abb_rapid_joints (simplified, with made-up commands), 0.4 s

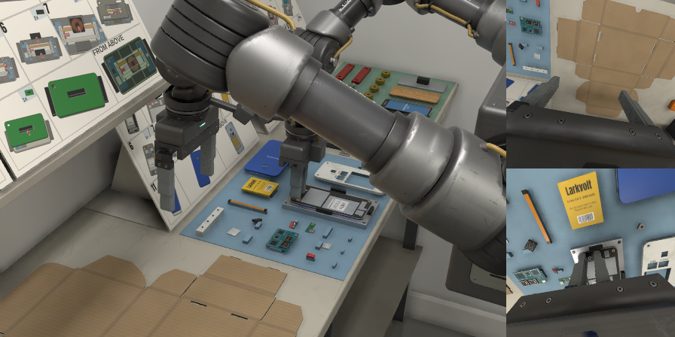R joints 105 25 -126 108 -58 4 -12, 496 -214 31, 0 0 -100, 3 -100 0, 14. L joints 120 17 -114 96 -73 27 167, 538 147 215, 0 0 -100, 0 100 0, 110. Torso joints 702. Base. Camera 17 1048 823, 36 -79 -49, -90 -43 4
T_ROB_R: MoveAbsJ [104.6,25.5,-125.8,108.0,-58.1,3.8,-12.2], v10, fine, tool0;
T_ROB_R: g_MoveTo 14.3;
T_ROB_L: MoveAbsJ [120.0,16.8,-113.8,96.0,-72.7,27.0,167.3], v10, fine, tool0;
T_ROB_L: g_MoveTo 110.0;
Set_torso [701.8];
Set_base [0.0,0.0,0.0];

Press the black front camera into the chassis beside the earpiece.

T_ROB_R: MoveAbsJ [104.9,25.5,-125.7,108.6,-58.3,3.9,-12.2], v10, fine, tool0;
